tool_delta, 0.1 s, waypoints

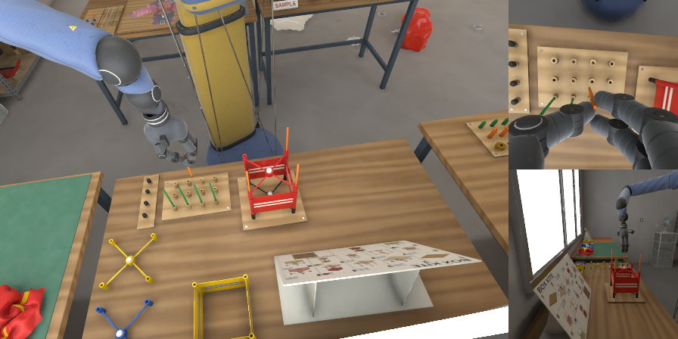R -261 636 527, 7 100 7, 99 -8 12, 0, tips 0 -9 176, 15 10 178, -15 7 177. Base. Camera 869, -5 80 60, 100 7 0

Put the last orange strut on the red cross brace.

R504532484499500500500t500505498i500494498m500499500 B500500500
